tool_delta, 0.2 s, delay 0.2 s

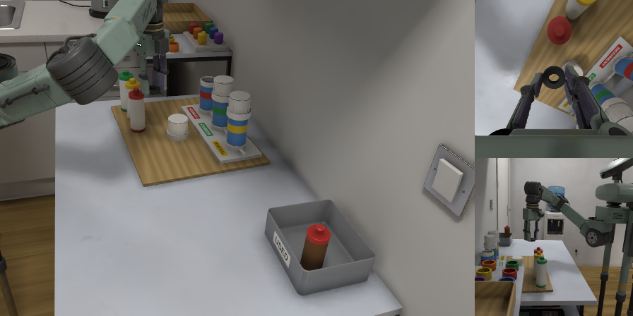R -193 469 1089, 0 100 0, 57 0 82, 40. Base. Camera 652, 4 53 85, 100 -8 0

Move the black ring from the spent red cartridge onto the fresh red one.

R500500500500500500492 B500538500
